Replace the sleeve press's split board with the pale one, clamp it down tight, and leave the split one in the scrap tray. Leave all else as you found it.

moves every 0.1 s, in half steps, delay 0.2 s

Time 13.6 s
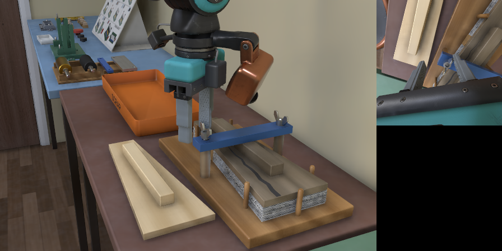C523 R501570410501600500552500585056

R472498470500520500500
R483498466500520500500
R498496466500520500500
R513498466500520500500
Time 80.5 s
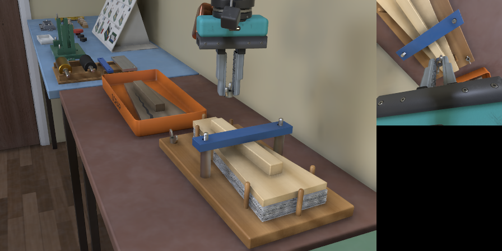C523 R521559428500600500405500470014

R566504495500374500500
R568510496501374498500
R568518496500374500500
R552534497500374500500
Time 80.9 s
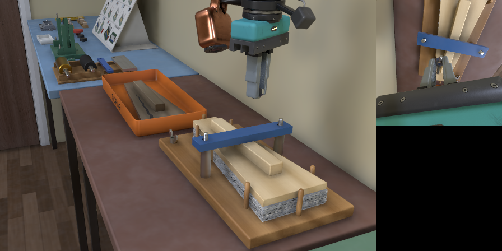C523 R533560427500600500451500413014

R530548496500376500500
R511540496501410498500
R502520496501452498500
hold
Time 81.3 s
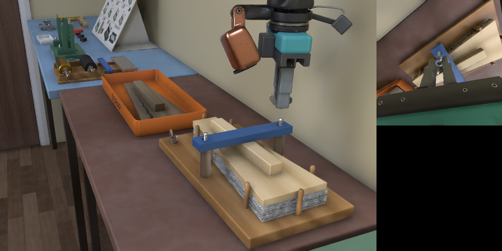C523 R541566427499600500524500403014

R498498499
hold
R498498499500500500500
R498500499
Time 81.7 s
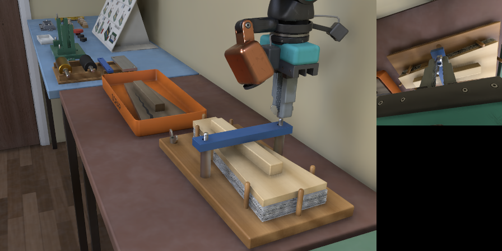C523 R542568427500600500536500407014

R500504500
R500508500
R500510500
hold
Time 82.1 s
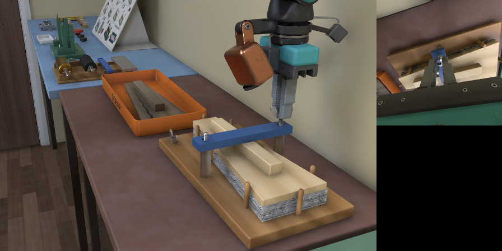C523 R542569427500600500536500407014

hold
hold
R499502497
R499504497500506500500
R499504497500538500500
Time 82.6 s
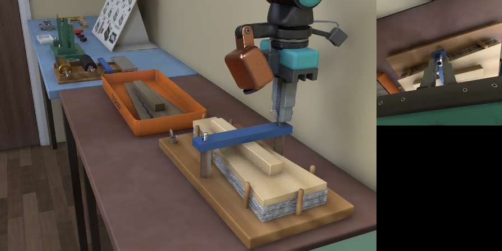C523 R542570427500600500536500407014

R499500497500576500500
R499500497500604500500
R499500497500614500500
R498500499500616500500
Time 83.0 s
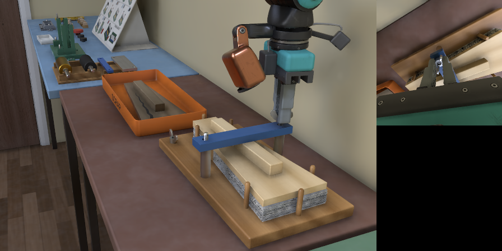C523 R542571427500600500501500400014

R498500499500616500500
R498500499500616500500
R498500499500616500500
R498500499500616500500
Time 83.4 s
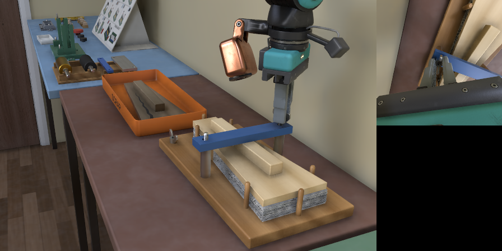C523 R542571427500600500437500422014

R498500499500616500500
R498500499500616500500
R498500499500610500500
R498500499500576500500
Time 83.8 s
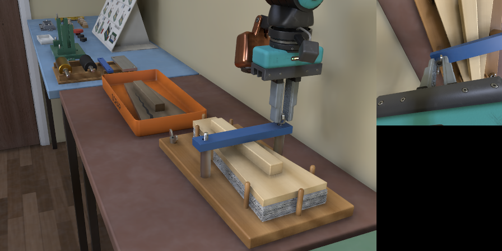C523 R542571427500600500402499481014

R498500499500540500500
hold
hold
hold
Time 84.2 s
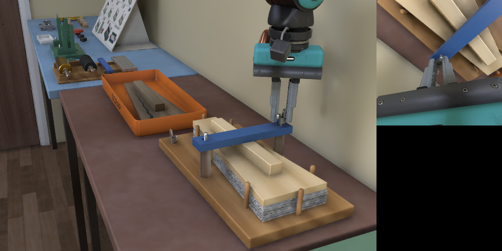C523 R542571427499600500401499515014

R498500499501500498540
R498500499500500500540
R498500499500500500536
hold
R496496494
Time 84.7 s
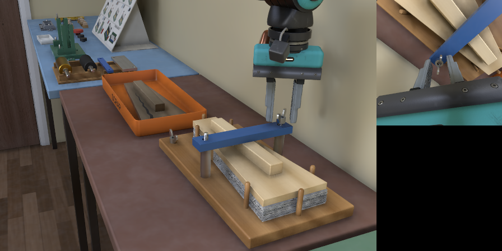C523 R542571427500600500401500515052

R484492482500498500500
R468488468500494500500
R461488465501492498500
R463492470501490498500
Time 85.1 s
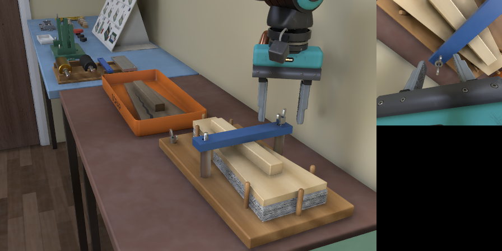C523 R540571426499600500401500514056

R464496482500490500500
R464498492500490500500
R462498502500492500500
R465496510500492500500
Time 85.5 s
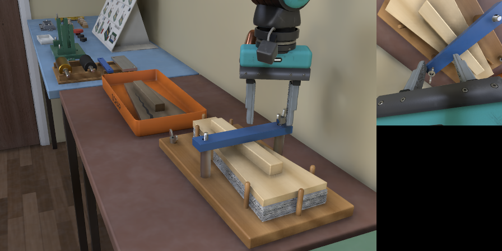C523 R534570421500600500400500509056

R473498521501492503500
R484498530502490501500
R493498541502490501500
R499498546500490500500
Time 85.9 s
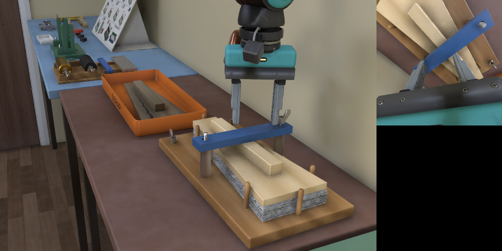C523 R528570423500600500400500504056

R505498542500492500500
R514498533500492500500
R524498520500490500500
R532498508500490500500
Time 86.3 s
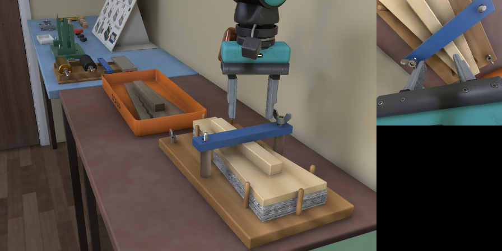C523 R529570431500600500400500498056

R538498499500490500500
R536498492502492501500
R531498481502490501500
R525498470501492498500
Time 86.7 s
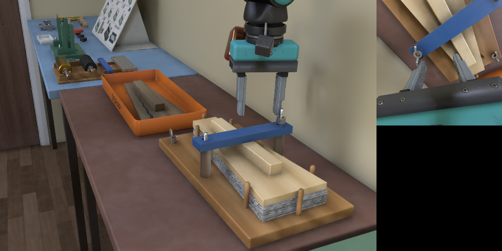C523 R534570433499600499400499492055

R515496456501490498500
R508496449501492498500
R502496448500492500500
R496498452500492500500
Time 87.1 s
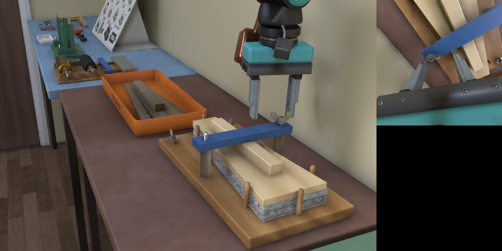C523 R538570428500600500401500487056

R484498462500490500500
R474498471500490500500
R465496480498492499500
R461498489498492499500
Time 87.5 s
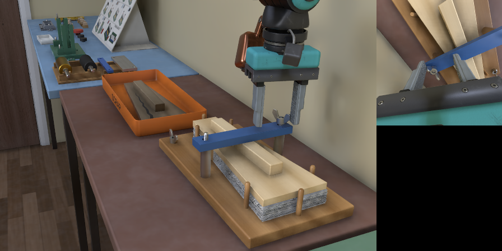C523 R537571420500600501402500481056

R462496501500492500500
R468498512500490500500
R475498526500490500500
R481498537500490500500
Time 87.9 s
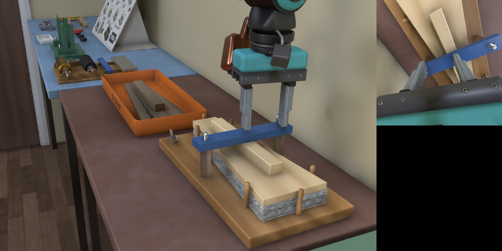C523 R531570419500600500403500476056

R485498542500492500500
R492498542502492501500
R502498534500492500500
R514498526500490500500
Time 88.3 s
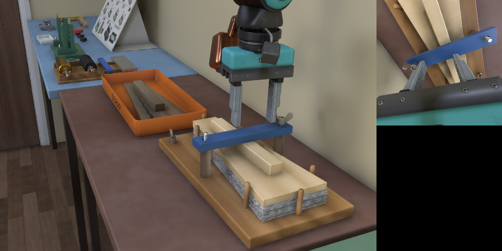C523 R528571425500600500404500471056

R527498519500490500500
R535498514502490501500
R536498503502492501500
R535498492500490500500
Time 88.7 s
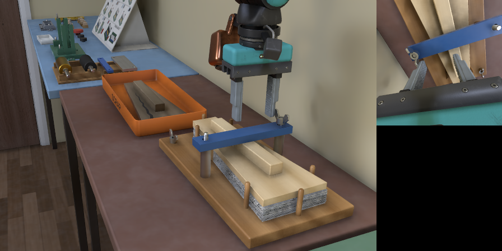C523 R531571430500600500406500466055

R530496476500490500500
R527496464500490500500
R523496453500492500500
R518498451500492500500
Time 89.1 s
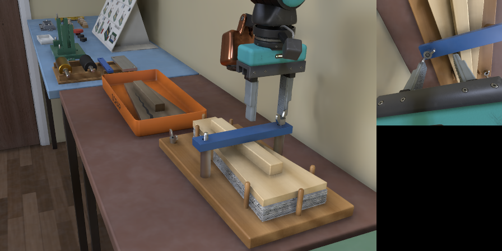C523 R537571429499600500408499460056

R508498453501492498500
R498498460501492498500
hold
R496496485
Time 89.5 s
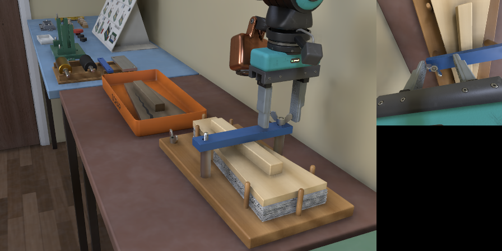C523 R540571421499600500411500455056

hold
hold
hold
R486498492500496500500
